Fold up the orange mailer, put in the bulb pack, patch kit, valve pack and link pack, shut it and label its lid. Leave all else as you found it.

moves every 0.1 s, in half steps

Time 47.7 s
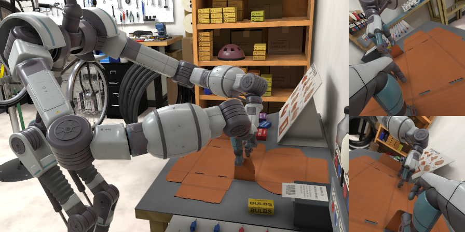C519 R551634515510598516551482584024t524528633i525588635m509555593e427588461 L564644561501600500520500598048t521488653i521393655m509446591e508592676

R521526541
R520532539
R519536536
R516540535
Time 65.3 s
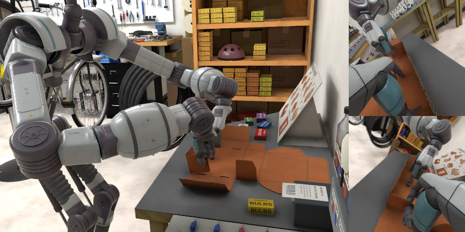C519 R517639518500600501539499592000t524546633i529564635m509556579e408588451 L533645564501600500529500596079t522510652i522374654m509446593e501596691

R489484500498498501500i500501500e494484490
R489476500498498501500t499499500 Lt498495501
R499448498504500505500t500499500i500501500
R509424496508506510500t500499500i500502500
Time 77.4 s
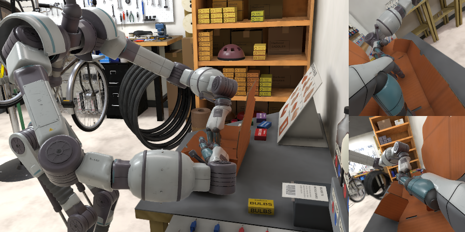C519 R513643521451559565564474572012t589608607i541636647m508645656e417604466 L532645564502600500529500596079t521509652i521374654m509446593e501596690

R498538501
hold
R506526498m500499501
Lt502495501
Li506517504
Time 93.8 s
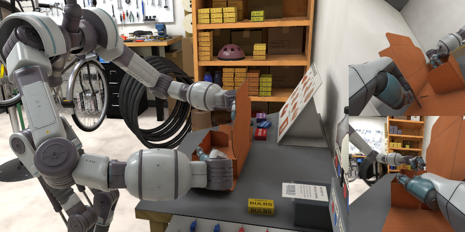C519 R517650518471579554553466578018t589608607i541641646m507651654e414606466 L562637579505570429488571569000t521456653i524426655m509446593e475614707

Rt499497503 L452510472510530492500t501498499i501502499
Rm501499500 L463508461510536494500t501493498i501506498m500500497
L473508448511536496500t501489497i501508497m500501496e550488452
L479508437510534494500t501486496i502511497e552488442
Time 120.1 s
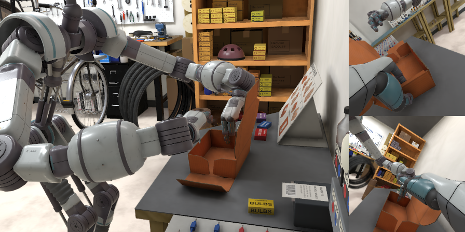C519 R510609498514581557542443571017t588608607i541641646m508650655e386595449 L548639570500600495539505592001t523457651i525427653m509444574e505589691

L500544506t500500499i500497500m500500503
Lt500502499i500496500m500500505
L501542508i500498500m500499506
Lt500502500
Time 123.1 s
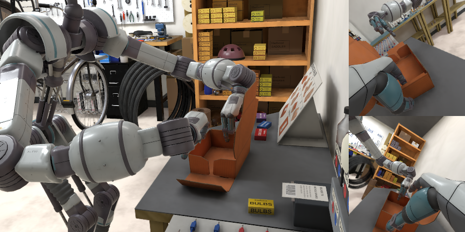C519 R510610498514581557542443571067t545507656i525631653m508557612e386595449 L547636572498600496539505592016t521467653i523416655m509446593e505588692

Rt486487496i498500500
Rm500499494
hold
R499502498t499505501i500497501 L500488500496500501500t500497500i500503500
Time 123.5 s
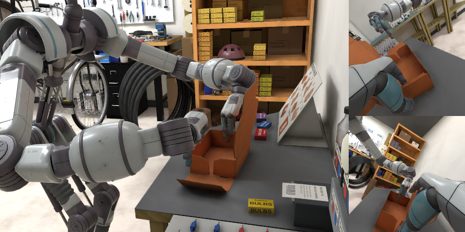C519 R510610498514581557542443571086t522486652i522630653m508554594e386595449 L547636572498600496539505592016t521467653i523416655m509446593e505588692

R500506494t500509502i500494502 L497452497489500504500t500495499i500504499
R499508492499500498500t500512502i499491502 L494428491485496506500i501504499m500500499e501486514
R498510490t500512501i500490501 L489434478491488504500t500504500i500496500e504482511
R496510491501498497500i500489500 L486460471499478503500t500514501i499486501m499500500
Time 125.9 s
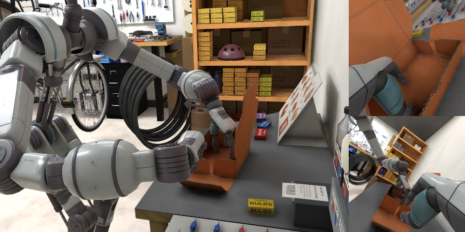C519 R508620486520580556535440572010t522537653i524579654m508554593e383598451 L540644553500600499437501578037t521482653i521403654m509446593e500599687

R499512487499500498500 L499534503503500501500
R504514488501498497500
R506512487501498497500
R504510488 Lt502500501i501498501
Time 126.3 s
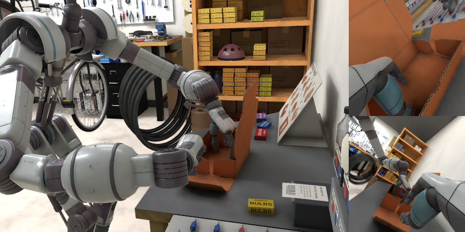C519 R508622484521580557534440572012t522535653i523580655m508554593e384599451 L540644553500600499437501578037t520482653i521403654m509446593e500599686

R502510488499500498500 Lt502500501
R502510488499500498500
R504512488499500498500
R504512488499500498500
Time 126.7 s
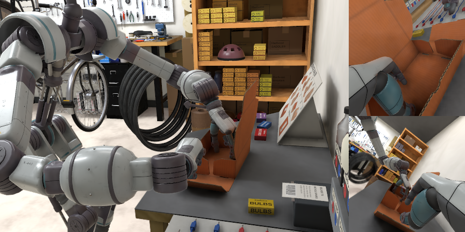C519 R507624482522580556533439573012t522535653i523580655m508554593e383600451 L540644553500600499437501578037t521482653i521403655m509446593e500599686

R504512488499500498500 Li500497500
R501512487
R501512487499498498500e500496496 Li500496500
R503510490 Lt503501501
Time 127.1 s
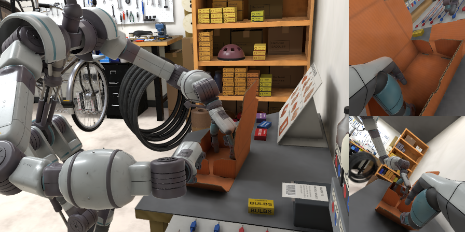C519 R507626480523580556532439573012t522535653i523580655m508554593e383600451 L540644553500600499437500578037t521482653i521403654m509446593e501599686

R504506494 Li501496501
R505504496500500500500
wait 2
R504502499
Li500495500
R504502499 Lt503501500
R504500499
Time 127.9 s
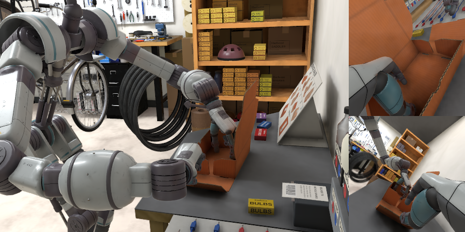C519 R507626479524579556531439573012t522535653i523580655m508554593e383600451 L540644553500600500437500578037t521482654i522402654m509446593e501599686

Lt503502500i500495501
hold
hold
R501514493507500497500
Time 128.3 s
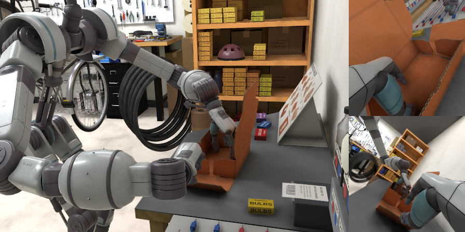C519 R507626479524579556531439573012t522535653i523580655m508554593e383600451 L540644553500600499437501578037t521482653i521403655m509446593e500599686

R502526488515502494500 Li500494500
R500534485520502492500
R502534488520502492500
R509536505 Li500494501
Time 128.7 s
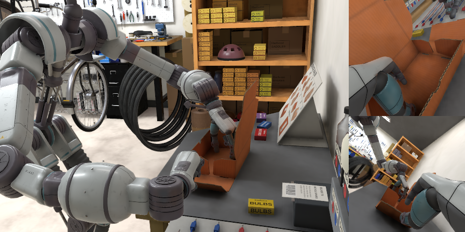C519 R507630478528572563528431566012t522535653i523580655m508554593e384605455 L540644553500600499437501578037t521482653i521403654m509446593e500599686

R517542526
R520542535 Li500493501
R520540535e512514514
R513526521
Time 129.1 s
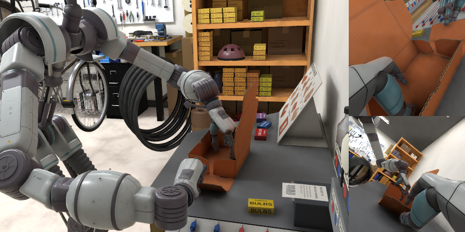C519 R509637483529570566528428564012t522535653i523580655m508554593e386610459 L540644553500600499437501578037t521482653i521403655m509446593e500599687

R507512508
Lt504502501
Rt500503500i500499500 Li500492500
Rt500506500i500496500 Lt504503501
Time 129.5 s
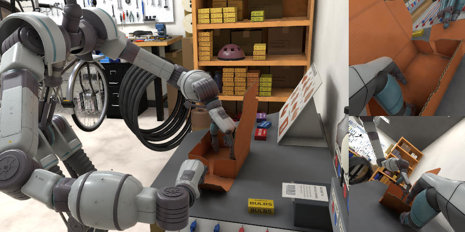C519 R510639485529570566528428564011t522536653i523580655m508554593e386610459 L540644553500600499437501578037t521482653i521403655m509446593e500599687

hold
Rt500505500i500496500
Rt500504500i501496500
Rt500504500i501496500 Li500492500
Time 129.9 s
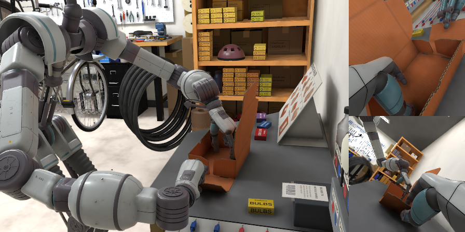C519 R510639485529570566528428564002t522542653i524575655m508554593e386610459 L540644553500600499437500578037t521482653i522402655m509446593e501599686

Rt499504500i500496500
Rt499504500i500496500
Rt500505500i500496500 Lt503504500
Rt500505500i500496500
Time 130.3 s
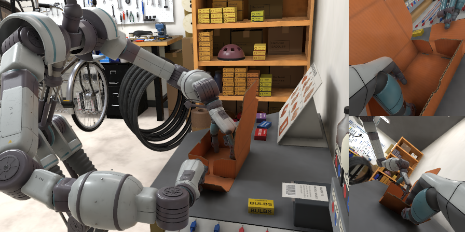C519 R510639485529570566528428564000t521546653i524571655m508554593e386610459 L540644553500600500437500578037t521482653i522402654m509446593e501599686

Rt500505500i500496500 Li499492501
Rt500502499i500498499
Rt501508497i502492497m500500497 Li499491501
Rt502514494i503486494m500499496
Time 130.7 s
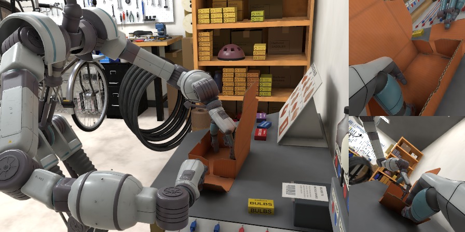C519 R510639485529570566528428564000t521549653i525569655m508554593e386610459 L540644553500600499437501578037t521482653i521403655m509446593e500599687

R504502499t502516494i503484494 Lt504504501
R507488506488500507500m500500496
R510472515475500512500m500500496
R513460521467500513500m500500496 Li500490500
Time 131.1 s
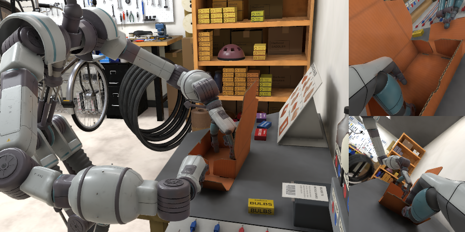C519 R511637486526576560530435569000t522550653i525568654m508554587e386607457 L540644553500600499437501578037t521482653i521403655m509446593e500599687

R513462523465500514500m500500496
R514460525465500516500
R518460529465500516500m500500496
R520460533465500516500e532446472
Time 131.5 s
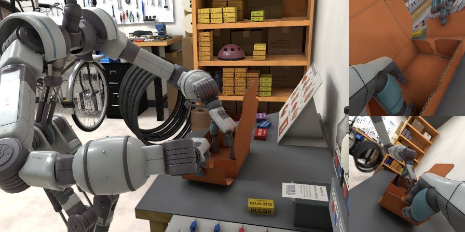C519 R513629491517590539536457583000t522550653i525568654m508554583e388597450 L540644553500600499437501578037t521482653i522402655m509446593e500599686

R520458539467500515500m500500497
R522460543467500515500m500501498 Li499490500
R523466547467500515500 Lt503505500
R526470550465498516500m500502498 Lt504505500i499489500
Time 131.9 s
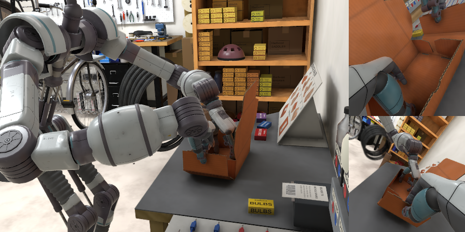C519 R516622499507598517540481590000t521550653i525568655m508555580e397588447 L540644553500600499437500578037t521482653i521402654m509446593e501599686

R527474552465498516500
R529480555465500514500 Lt504505501
R529488555467500513500
R529492555467500515500
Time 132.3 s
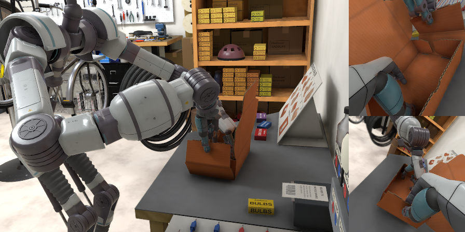C519 R520618507498600496540505592000t522550653i525568655m508556578e413582450 L540644553500600499437501578038t521482653i521401654m509446593e500599686

R526494550469500515500
R518498534480500508500
R510500513491500504500
Lt501499500i500501500
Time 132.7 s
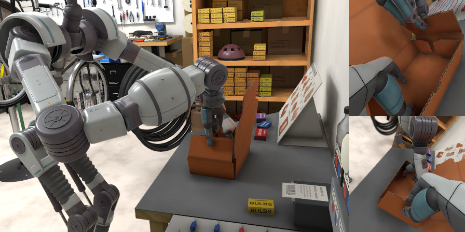C519 R523616515491597477539525589000t522550653i525568655m508556578e424579454 L540644553500600499437500578039t521482653i521399654m509446593e501599686

Lt501494500i501508500m500500497
Lt501488499i502513499m500501496
Lt501486499i502514499
Lt502487499m500500496
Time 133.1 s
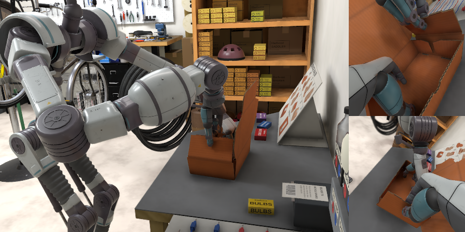C519 R523616515490597478539524589000t522550653i525568655m508556578e425579454 L540644553500600499437500578037t520482653i521402654m509446589e501599686

R504504500 Lt501489499i501510499m500500496
Lt502493500i501506500m500500496
Lt501497500i500502500m500500496
R504504499 Lt501499501i500500501m500500496
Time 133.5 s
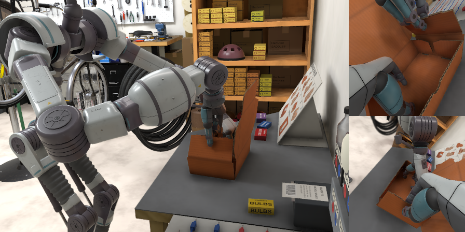C519 R523616515491597478539524589000t522550653i525568655m508556578e425579455 L540644553500600499437500578032t521478653i522406654m509446585e501599686

Lt501500500m500499498
Lt501501501i500499501m500499501
Lt501502500i500498500m500500503
R502504495504500499500t501507498i501492498 Li500497500m500500504
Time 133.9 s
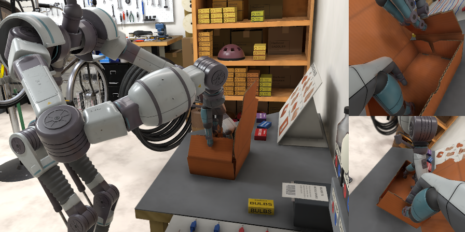C519 R523616515491597478539524589000t522550653i525568655m508556578e425579455 L540644553500600499437501578032t521478653i521406654m509446585e500599686

R500500489507500497500t499500500i500499500 Lt501503500m500500504
R497498482511500496500t500499500i500501500e473498485 Lm500500504
R496496478515500494500 Li500497501m500500503
R494498474519500493500t500500499i500501499 Lm500500502
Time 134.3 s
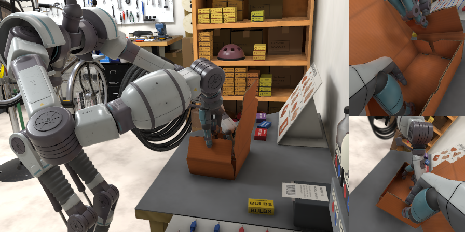C519 R522615512494599484540517590000t521548653i525570655m508556578e420579452 L540644553500600499437501578032t521479652i522406654m509446589e500599686

R491500471525500492500t500499500 Lm500500502
R488500466530498490500t500495500i499505500m500500501
R487502462533498487500t500489500i498509500m500500502
R485502458535500486500t500486500i498511500m500498508
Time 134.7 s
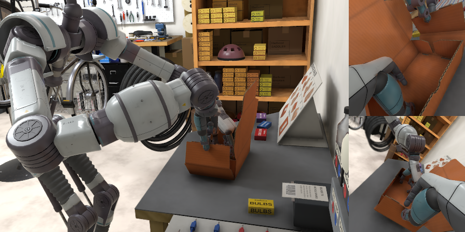C519 R519615506503600506539493592005t521541653i524576655m509556580e409583449 L540644553500600499437501578032t521479652i522406654m509446591e500599686

R485498452537500485500t500487500i498512500m500498510
R483498447537500485500t500488500i498512500m500499506
R481500447533500487500t500491500i499509500m500500503
R478508440530500488500m500500503e443518493
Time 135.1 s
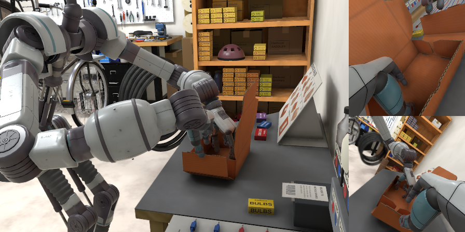C519 R515613498513595529537468587025t521527653i522590655m509554588e395588447 L540644553500600499437501578032t521479652i522406654m509446591e500599686

R474518431526500490500e446514494 Lm500500501
R469534418520500492500m500500503e449514497
R466546410515500494500m500500503e457512500
R471562421510500498500e468514502
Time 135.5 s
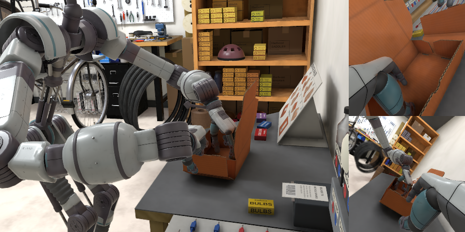C519 R509618484518589541535455582027t521525653i522591655m509554591e385591446 L540644553500600499437501578032t521478652i522406654m509446592e500599686

R482580445506500500500e482520509
R499580487e500526515
R518560529e511526517
R529526557e519520514
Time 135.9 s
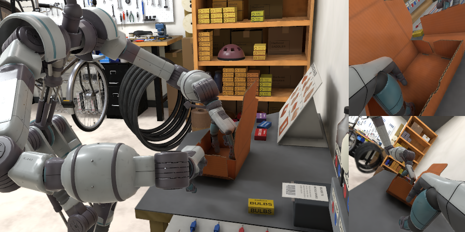C519 R508631479519588544535452581027t521525653i522591655m509554593e384596449 L540644553500600499437501578032t521479652i522406654m509446592e500599686

R532490565e521508509
R531466561e519498503
R528458558
R529468562
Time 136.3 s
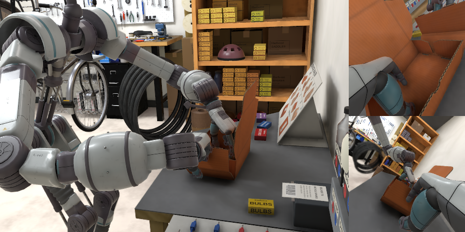C519 R514625494519588543535453581027t521525653i522591654m509554593e388597450 L540644553500600499437501578032t521479652i522406654m509446592e500599686

R535484570
R538498579
R539502581e536516520
R534508568504500499500t501501500i500499500e529516519
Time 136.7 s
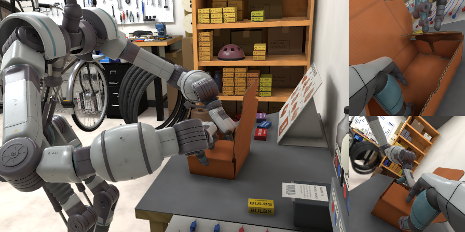C519 R520624509518588543535453581027t521525653i522590654m509554593e395599453 L540644553500600499437501578032t521479652i522406654m509446592e500599686

R524522544507500497500t500505500i500496500m500500498
R515532526511500496500t501509499i501492499m500499496
R512534519513500495500t501513498i501489498
R510532513513500495500t500498500i500502500m500501502
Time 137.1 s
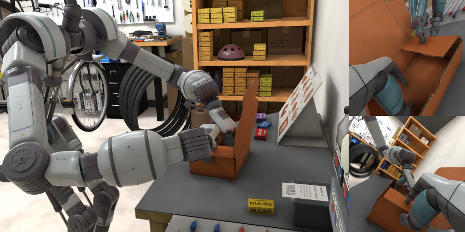C519 R523628516521584550533446577013t522535652i523583653m509553589e397604458 L540644553500600499437501578032t521479652i522406654m509446592e500599686

R506530504511502496500i499505501m500500503
R504530499509502496500t499493502i499505502
R502528495507500497500t500498501m500501501
R501524493507500497500t500506499i500495499m500501499
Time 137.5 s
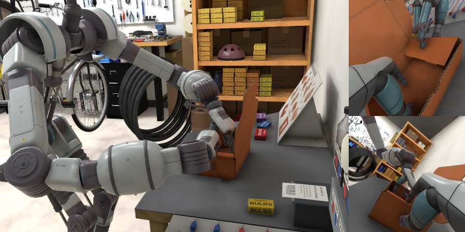C519 R523633516524580555532440573023t521528653i522588655m509554592e396609461 L540644553500600499437501578032t521478652i522406654m509446592e500599686

R501522493506500498500m500501497
R501522491504500499500t500508499i501492499m500500496
R500520489504500499500m500500496
R501518491t501502500
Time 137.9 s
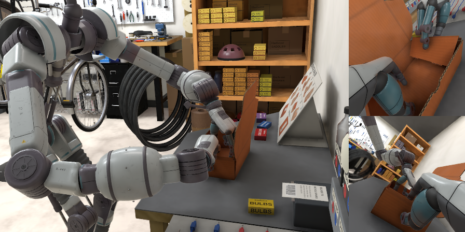C519 R523635514525578558531437571013t522537652i523584655m509554588e395611463 L540644553500600499437501578032t521478652i522406654m509446592e500599686

Rt500501500i501494499
Rt500502500i501493499m500500499
Rt500503500i501492499m500500498
Rt500504499i501491498m500500497
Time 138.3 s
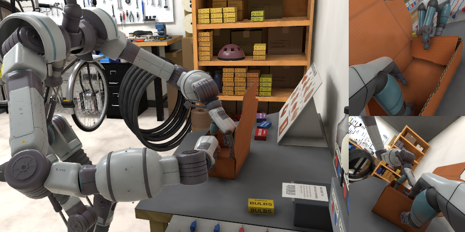C519 R523636514526578558531437571011t522538652i523583655m509554586e395612463 L540644553500600499437501578032t521478652i522406654m509446592e500599686

Rt500506499i501490498m500500496
Rt500503500i501493499m500500496
Rt500501500i500495499m500500497
Rt500498500i500497499m500501499
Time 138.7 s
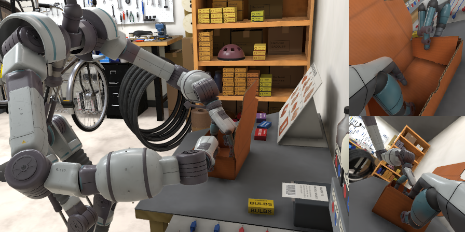C519 R523636514525578558531437571009t522539652i523582655m509555582e395612463 L540644553500600499437501578032t521478652i522406654m509446592e500599686

R504510499i500498499m500500501
R506518504t500497501i500498500m500500503
R507524508i500499500m500499504
R509528512497500503500t500498501m500500504
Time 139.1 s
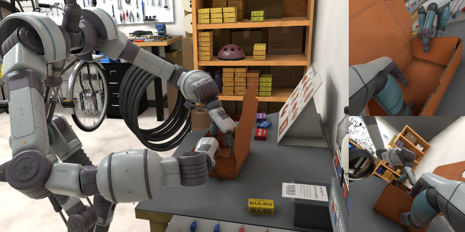C519 R523637515525578558531437571013t521536653i523584655m509554584e395613464 L539644553500600499437501578032t521478652i521406654m509446592e500599686

R509526512493500505500t501502500i501494499m500500504
R510532513486498508500t500504499e512488491
R510536513482498509500i501494499e513484488
R509536511483498511500e513484490
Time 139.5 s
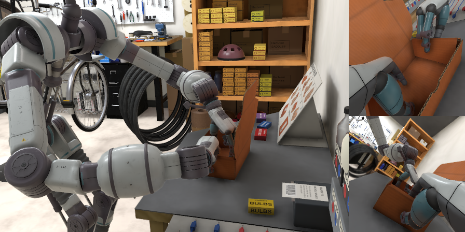C519 R523638515524583550532444576009t522538652i523580654m509555585e396610462 L539644553501600499437501577032t520478652i521405654m509446592e500599686

R508536510484500513500i500496499
R508532510480500515500
R507530508474500515500
R507528508473498517500
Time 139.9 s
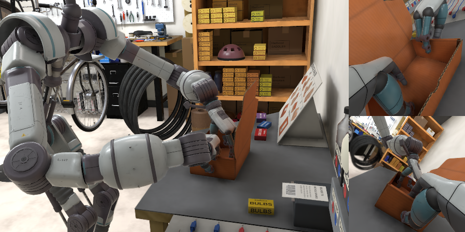C519 R523638515519591538536458583006t522539652i524578654m509554583e398605458 L539644553501600499437501577032t520478652i521405654m509446592e500599686

R507526506473498517500t500502500i500498500
R505524502476498516500t500503500i500497500
R505522502482498514500t500504499i500495499
R504518500486498512500t500505499i501493498m499501505
